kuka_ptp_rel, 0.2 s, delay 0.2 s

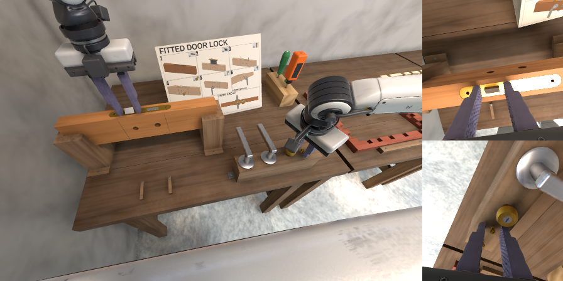R joints 108 64 -121 131 -109 89 -44, 371 -347 96, 14 -35 -93, 93 38 0, 25. L joints 124 25 -125 84 123 -76 47, 514 159 217, 0 0 -100, 3 -100 0, 38. Torso joints 359. Base. Head -10 53. Camera 143 -13 520, 59 -10 -80, -17 -99 0

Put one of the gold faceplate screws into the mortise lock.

R: PTP_REL {A1 0.12, A2 0.05, A3 0.08, A4 0.04, A5 0.14, A6 0.11, A7 -0.07}
R: GRIP(0.0)
